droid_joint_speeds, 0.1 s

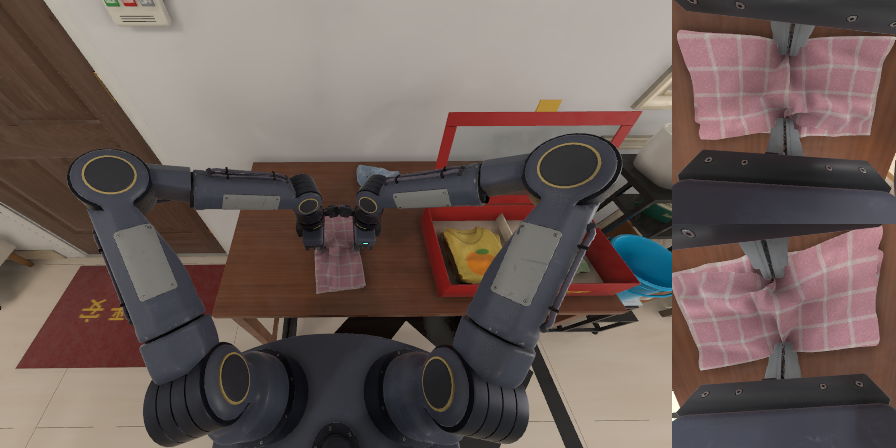R joints 9 46 37 108 -52 51 -30, 422 -59 14, 0 12 -99, 100 0 0, 2. L joints 16 53 50 108 -62 60 -21, 418 45 18, 0 -12 -99, -100 -1 0, 2. Torso joints 426. Base. Head 0 54. Camera 46 0 650, 58 0 -81, 0 -100 0

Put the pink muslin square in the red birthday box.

[0.00, 0.00, 0.00, 0.00, 0.00, 0.00, 0.00, 1.00, 0.00, -0.03, 0.03, -0.01, 0.05, 0.04, -0.02, 0.69, 0.000, 0.000, 0.000, 0.00, 0.00, 0.00]
